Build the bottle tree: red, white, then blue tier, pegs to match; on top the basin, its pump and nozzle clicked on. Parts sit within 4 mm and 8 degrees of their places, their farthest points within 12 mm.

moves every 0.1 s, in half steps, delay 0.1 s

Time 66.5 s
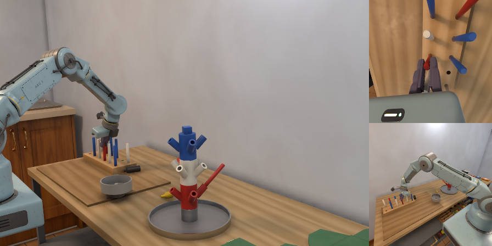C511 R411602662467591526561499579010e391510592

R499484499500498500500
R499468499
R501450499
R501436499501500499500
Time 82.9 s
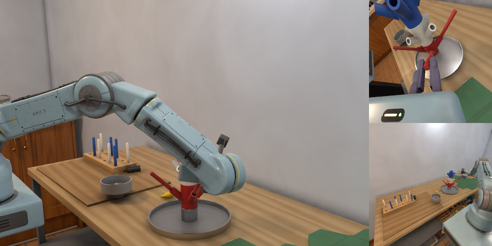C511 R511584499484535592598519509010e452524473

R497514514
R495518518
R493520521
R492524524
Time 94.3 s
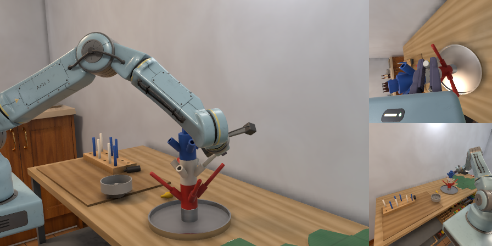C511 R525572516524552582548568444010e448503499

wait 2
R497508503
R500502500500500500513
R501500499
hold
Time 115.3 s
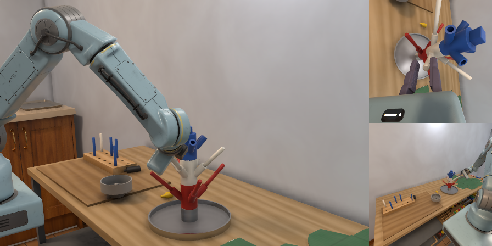C511 R490571507499556583555431547023e431487475

R503490489
R503478477
R502472468
R496468467
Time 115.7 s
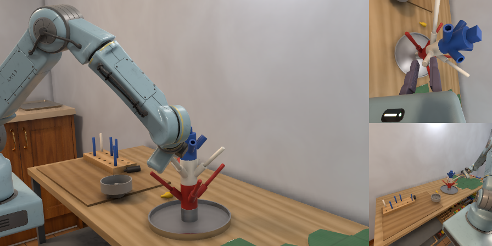C511 R490569505499556583555431547023e430487474

R486472494499500501500
R474478531498500504500
R463486566499500504500
R457494588497500506500
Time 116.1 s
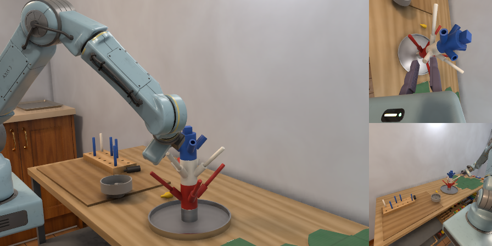C511 R487563504498557582556433548023e426482475

R453498604496500507500
R451502611494498508500
R450506612496498510500
R451508614496500510500
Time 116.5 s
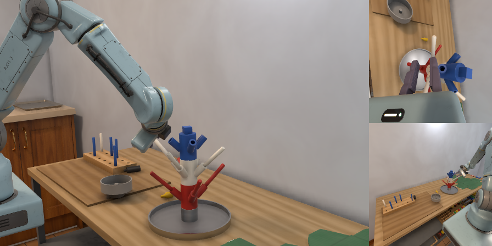C511 R477562525495559581559437550023e421475487

R454508611493500510500
R452510612493500510500
R453512609494500511500
R452512612493500513500
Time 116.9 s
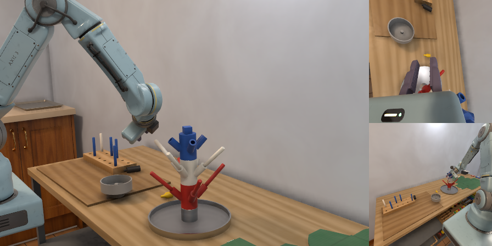C511 R466564551490562578564444553023e419471500

R454512611493500513500
R454514611493500513500
R454516611493500513500
R455516612493500513500e503512558
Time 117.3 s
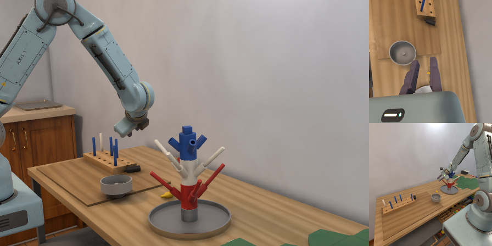C511 R456567575484565575569453555023e418471514

R455516609493500513500
R454516614493500513500
R452518612491500511500
R454516611491500511500
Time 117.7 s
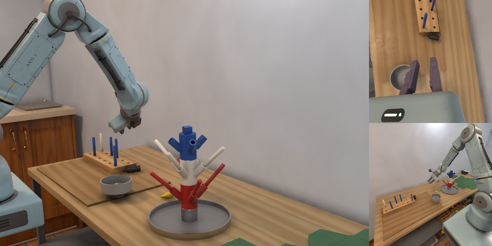C511 R446571601478567571573463558023e419474529

R455518609493500513500
R455520609493500513500
R454520611493500513500
R452520612491500511500
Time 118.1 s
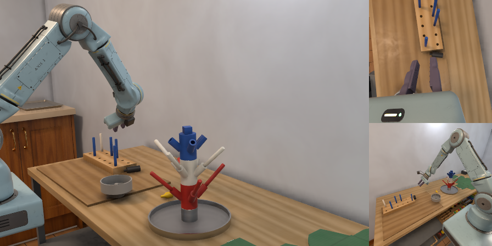C511 R436575625471569566576474560023e417480546

R452522612491500511500
R452524612493500510500
R455524609494502508500
R455524607494502508500
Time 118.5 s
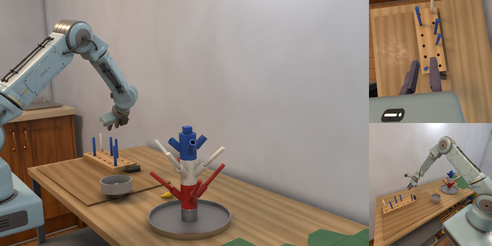C511 R425580650465570562578485561023e413490565

R454528608494500508500
R454530611494500508500
R454534608494500508500
R454536602496500507500
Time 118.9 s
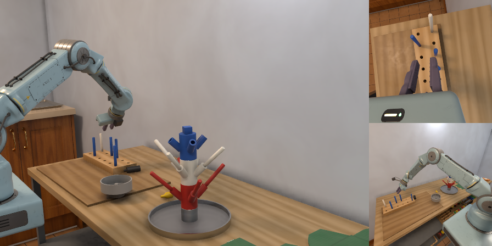C511 R415586675461571558579493561023e405506582

R456540592497502506500
R463540577498502504500
R472538555
R478538538
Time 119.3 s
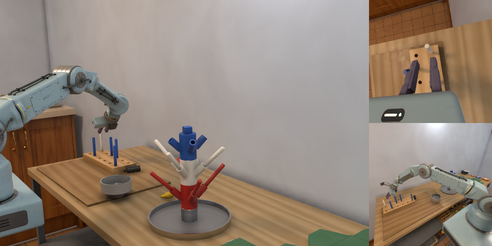C511 R404594695457571556579499561023e397528596

R481532524
R483524517
R490514510
hold
